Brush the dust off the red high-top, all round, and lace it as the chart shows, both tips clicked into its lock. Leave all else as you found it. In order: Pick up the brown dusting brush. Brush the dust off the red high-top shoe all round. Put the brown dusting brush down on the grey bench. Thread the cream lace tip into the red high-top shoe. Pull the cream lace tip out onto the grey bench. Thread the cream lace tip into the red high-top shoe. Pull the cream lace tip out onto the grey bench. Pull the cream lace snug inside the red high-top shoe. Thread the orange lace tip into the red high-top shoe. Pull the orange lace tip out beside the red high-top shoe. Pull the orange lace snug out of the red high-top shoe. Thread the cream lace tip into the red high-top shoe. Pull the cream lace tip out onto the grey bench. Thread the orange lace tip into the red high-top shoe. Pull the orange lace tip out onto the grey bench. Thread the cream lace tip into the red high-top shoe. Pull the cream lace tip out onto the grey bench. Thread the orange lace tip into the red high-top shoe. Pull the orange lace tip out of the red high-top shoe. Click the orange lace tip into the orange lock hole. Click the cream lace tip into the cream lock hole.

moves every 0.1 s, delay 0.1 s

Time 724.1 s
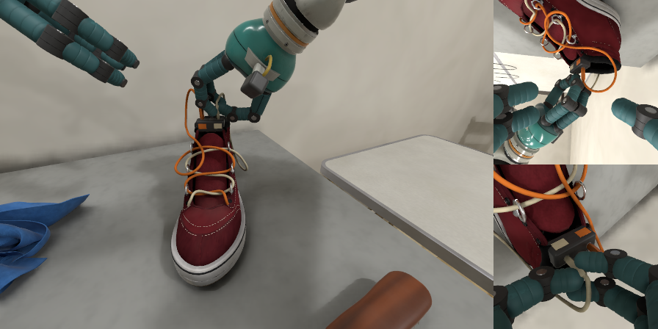C530 R489524336440571536421439489000t500497626i512507632m488500627e594460297 L465503320563567538449499586060t500539638i512462638m488462639e382444242 E488530

Rt500488503i500508499m500512503
Rt500492502
Rt500498501i500502501
hold
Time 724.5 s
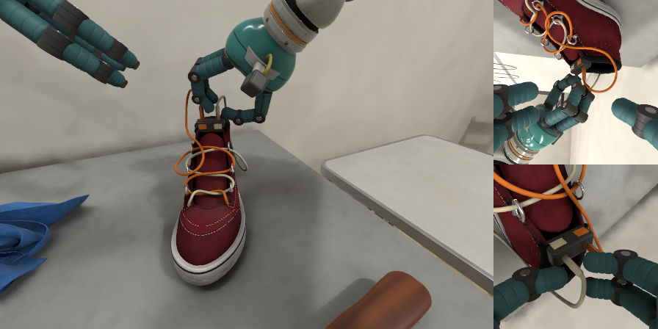C530 R489523336440571536421439489013t500484629i512515630m488513630e594459297 L465504320563567538449500586060t500539638i512462638m488462639e382444242 E488530

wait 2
R499499499t500496500i500503499m500504500
R499497499t500490502i500507499m500508500
R500494498t500489502
R501492496t500495500i500505500
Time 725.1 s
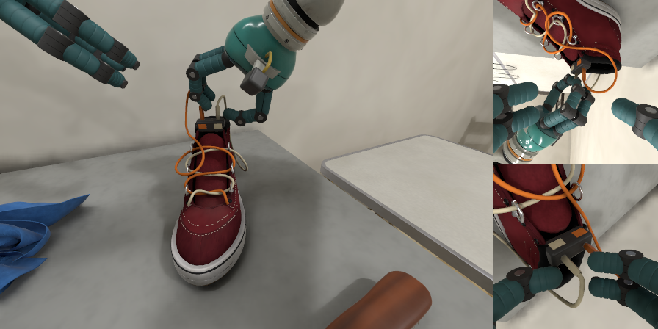C530 R489523335440572535421439490024t500478630i512519630m488519630e594459297 L465504320564567538449500586060t500539638i512462638m488462639e383444242 E488530

R501491491t500500499e503491498
R502492486 L499499500
R503491483 L494493498
R506490481 L488485496
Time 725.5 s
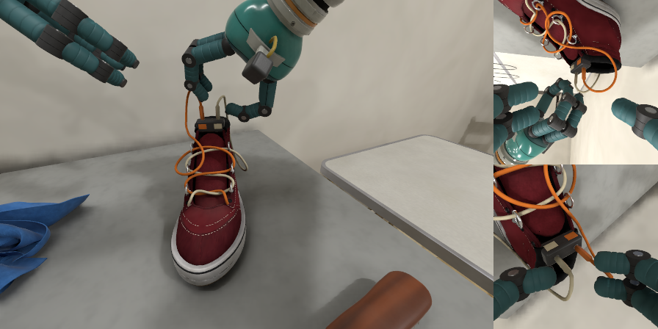C530 R490519331440572536421439490029t500476630i512522630m488522631e595456296 L465503320564567538449500586060t500539638i512462638m488462639e382444242 E488530

R515485481 L481475493500500499500
R526480484 L476469491
R537474486 L478472492
R543471487 L485480495e496492486
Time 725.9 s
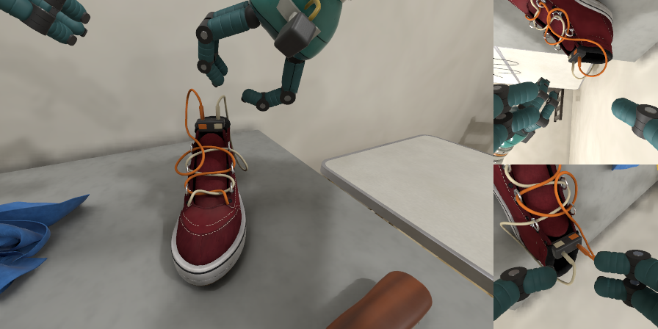C530 R496513324440571536421439489029t500476630i512522630m488522631e603452291 L457494317564567538449500586060t500539638i512462638m488462639e378442234 E488530

R545471488 L493490498
R544472489
R535478491
R523484494
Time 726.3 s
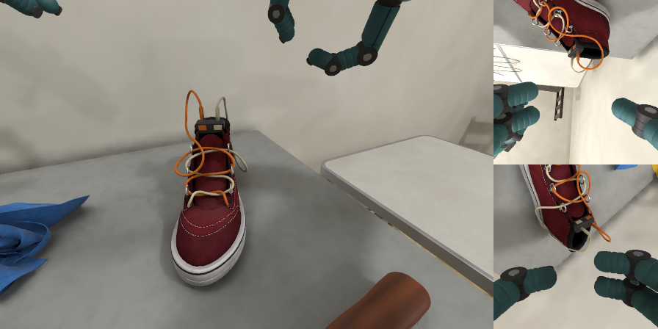C530 R515501319440571536421439490029t500476630i512522630m488522631e620443276 L453489316564567538449500586060t500539638i512462638m488462639e377440230 E488530

R512491497
hold
hold
hold
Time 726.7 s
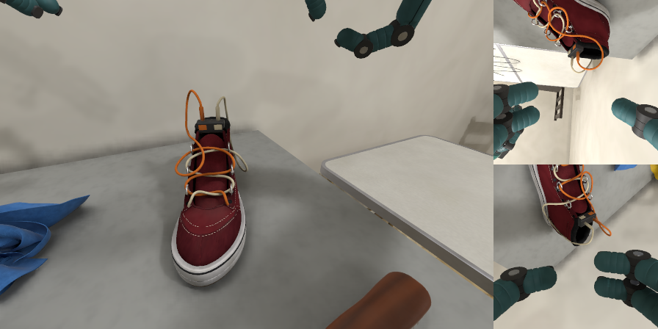C530 R521496317440571536422439489029t500476630i512522630m488522631e625441269 L453489316564567538449500586060t500539638i512462638m488462639e377440231 E488530

E507499
E529497
E561494
E596491
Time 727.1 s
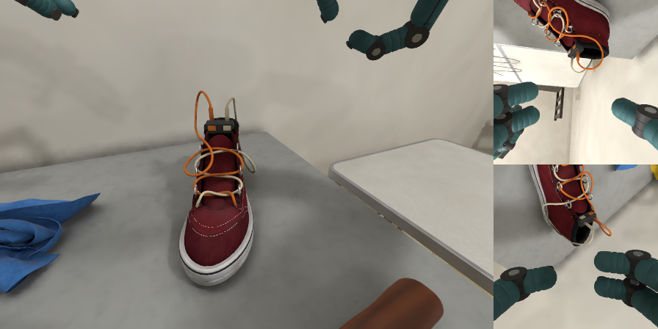C530 R524496316441571538421439492029t500476630i512522630m488522631e626441264 L456489318565567536452500588060t500539638i512462638m488462639e377440235 E490530

E622489
E637488
E639488
E625489
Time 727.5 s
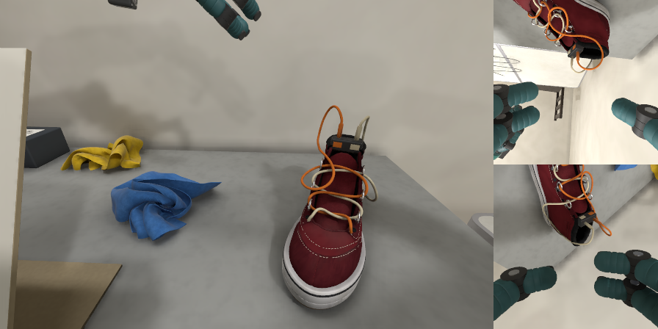C527 R566497292469571563428439534029t500476630i512522630m488522631e627442195 L508490328574567497504500600060t500539638i512462638m488462639e398442297 E521527

E599492
E563495
hold
hold
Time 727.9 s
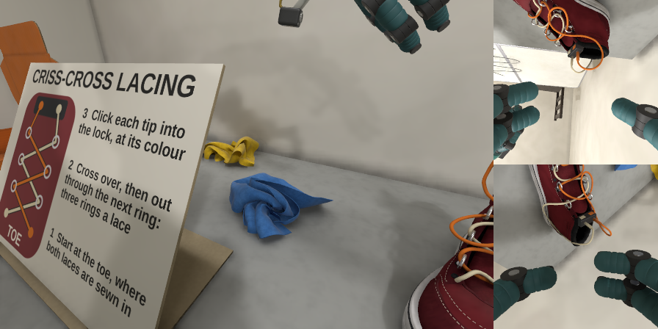C525 R585498262495571570447439559029t500476630i512522630m488522631e605443149 L546491317568567469541500591060t500539638i512462638m488462639e432442331 E543525

hold
hold
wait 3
E489503
E465508
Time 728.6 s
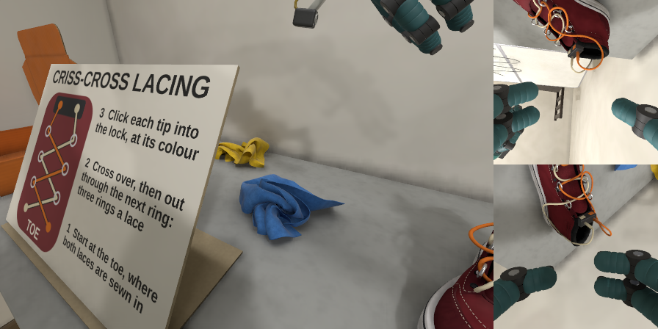C525 R587498258498571570449439561029t500476630i512522630m488522631e601443145 L549491315566567466545500589060t500539638i512462638m488462639e437442334 E546525

E432516
E399524
E373531
E355535
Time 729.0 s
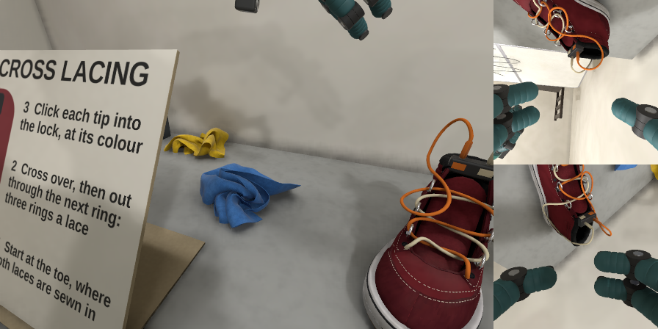C528 R578497278482571568437439548029t500476630i512522630m488522631e618442170 L528490324572567482524500597060t500539638i512462638m488462639e414441317 E533528

E348536
E353535
E370531
E397525
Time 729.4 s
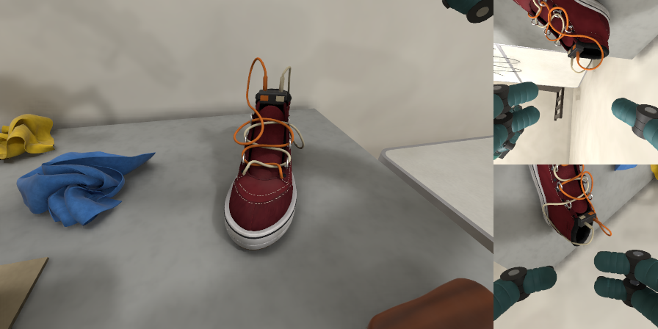C537 R534494314446571544421439501029t500476630i512522630m488522631e629439251 L467486323569567528462500593060t500539638i512462638m488462639e379438250 E497537

E433516
hold
hold
hold
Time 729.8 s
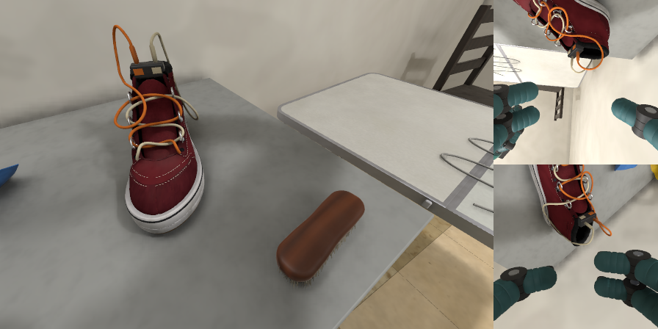C542 R502492322434571522425439473029t500476630i512522630m488522631e614437296 L436485306555567551432500573060t500539638i512462638m488462639e379436207 E476542

hold
hold
hold
hold
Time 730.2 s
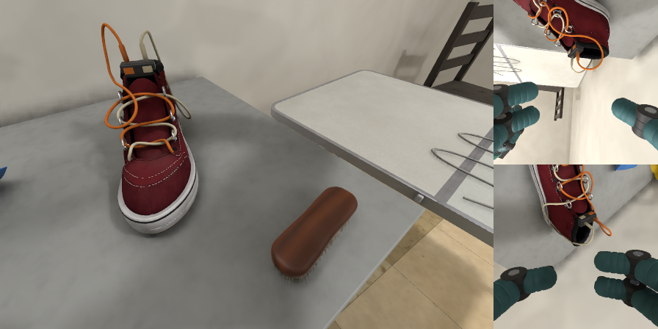C542 R501492322433571521426439472029t500476630i512522630m488522631e613437298 L435485305554567552431500572060t500539638i512462638m488462639e380436205 E475542

hold
hold
hold
hold
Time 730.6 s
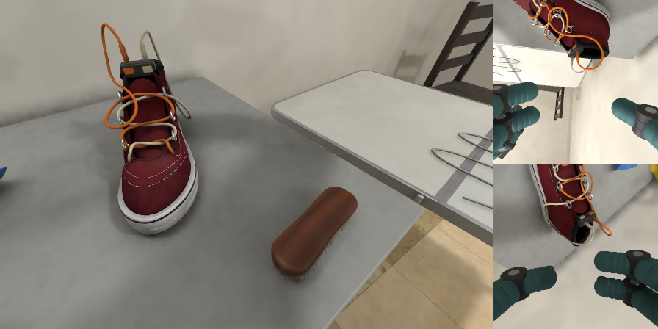C542 R501492322433571521426439472029t500476630i512522630m488522631e613437298 L435485305554567552431500572060t500539638i512462638m488462639e380436205 E475542

done
